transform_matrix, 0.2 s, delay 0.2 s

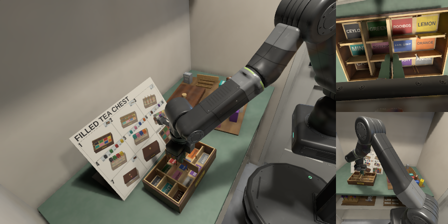R 544 394 98, 5 -1 -100, -17 -98 0, 4. Base. Camera 348 755 667, 41 -65 -64, -89 -45 -11
matrix: 0.983 -0.175 0.052 0.544 -0.175 -0.985 -0.006 0.394 0.052 -0.003 -0.999 0.098; gripper: 0.004
base: 0.000 0.000 0.000

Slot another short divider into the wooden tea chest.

matrix: 0.985 -0.175 -0.003 0.546 -0.175 -0.985 0.001 0.394 -0.003 0.000 -1.000 0.073; gripper: 0.000
base: 0.000 0.000 0.001
